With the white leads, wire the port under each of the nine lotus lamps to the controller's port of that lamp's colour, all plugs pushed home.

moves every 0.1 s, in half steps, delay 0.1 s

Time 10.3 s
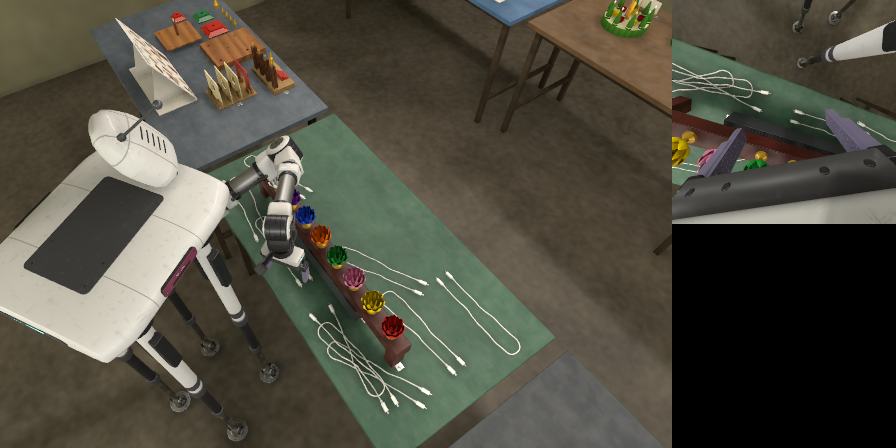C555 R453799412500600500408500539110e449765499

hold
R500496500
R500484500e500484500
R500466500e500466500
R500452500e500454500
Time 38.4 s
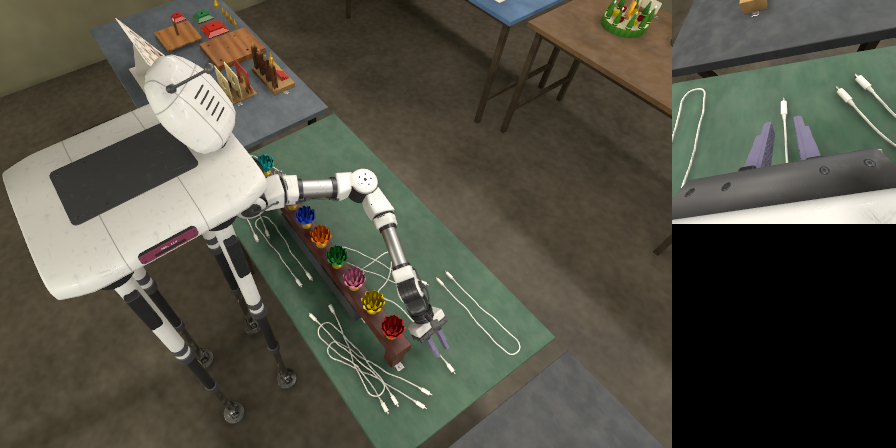C555 R569852371545570445423500436028e509785482

R500502500
hold
hold
R501496498
R505498496
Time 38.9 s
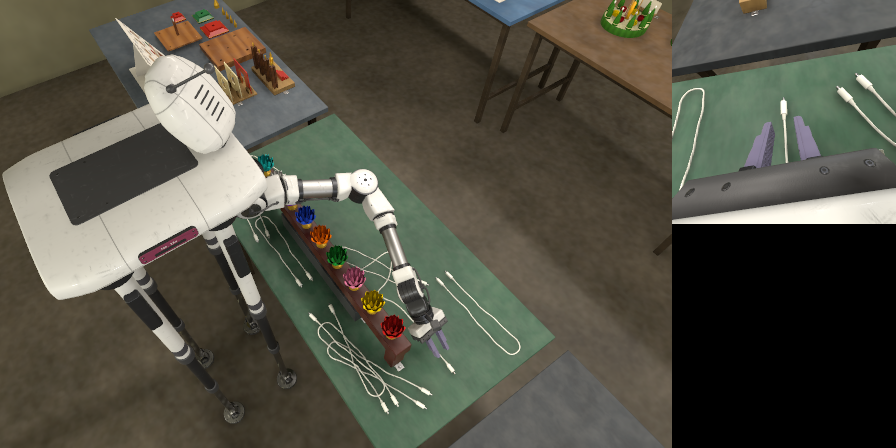C555 R569853371545570445423500436028e509786482

R510504490502504501500
R515516481502510501500
R522524473500516500500
R522528473500516500500
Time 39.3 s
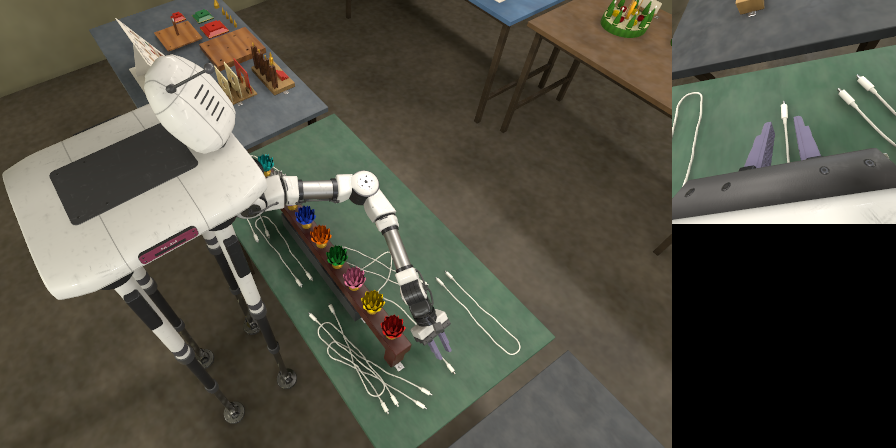C555 R571854369543571444421500439028e510785478

R518528476500514500500
R513524482500508500500
R510522487
R505516491
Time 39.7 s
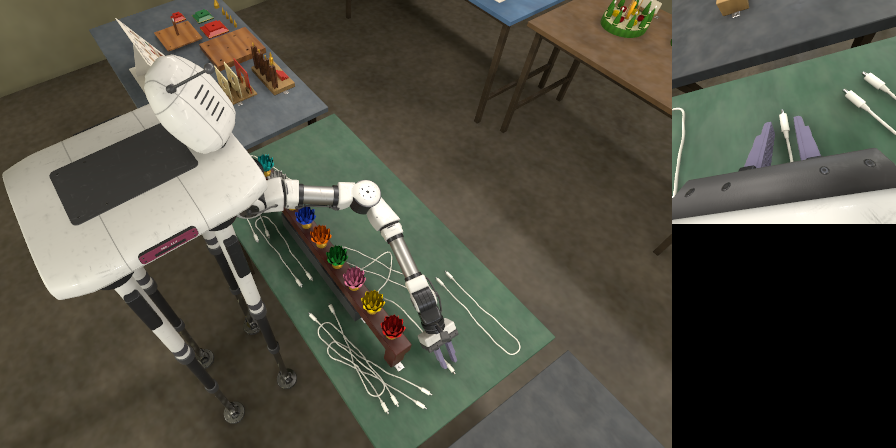C555 R576860363537571440415500447028e510787471

R503512495
R501508498
hold
R500502500
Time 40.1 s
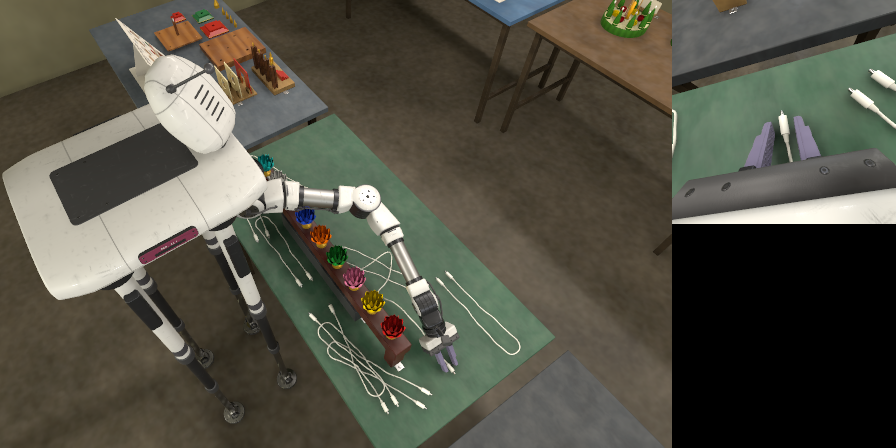C555 R576863362537571440415500447028e510789469

hold
R500500500500502500472
hold
R500500500500500500500
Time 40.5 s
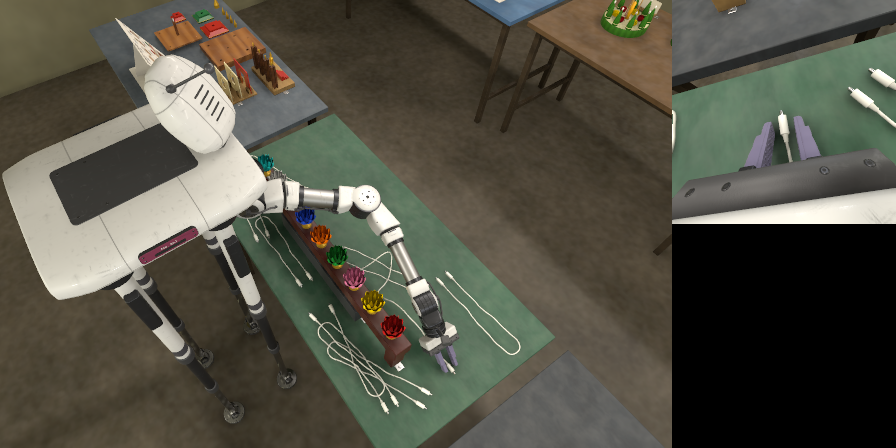C555 R576863362537571440415500448028e510789468

hold
hold
hold
hold
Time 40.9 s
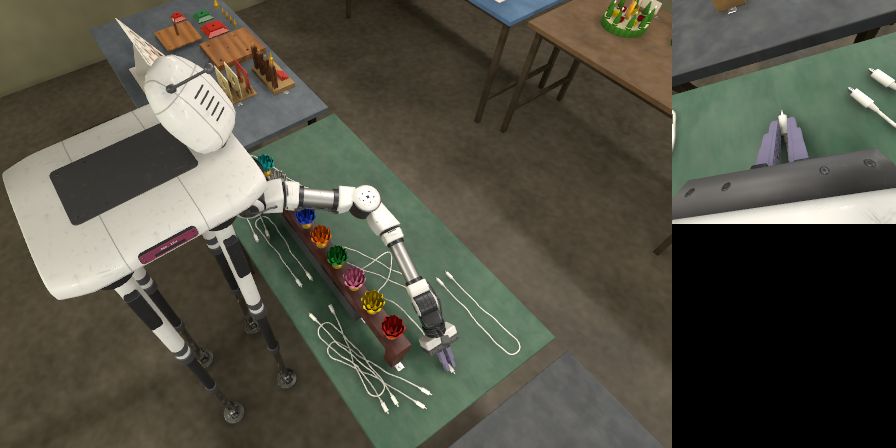C555 R576863362537571440415500447010e510789468

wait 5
R502504501
R502506501
hold
hold
R503496502
R504486505502504501500
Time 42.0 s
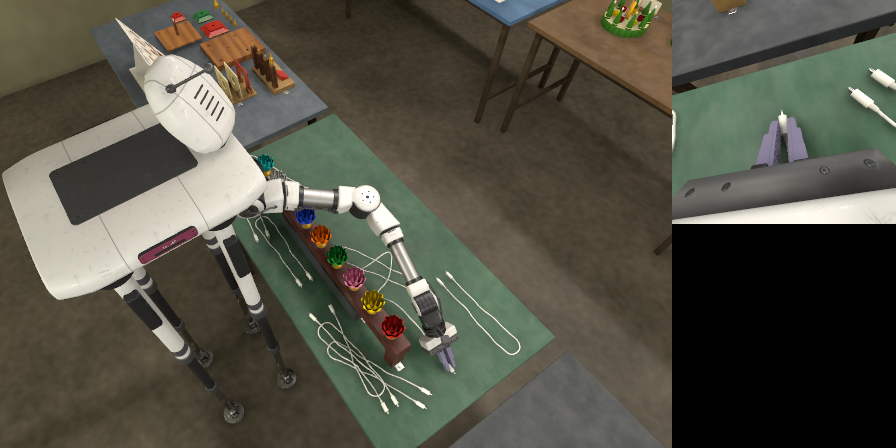C555 R577863362537571440415500447010e510789469

R505470507503512499500
R505458512505518498500
R501452514510526499500
R497450514512532500500
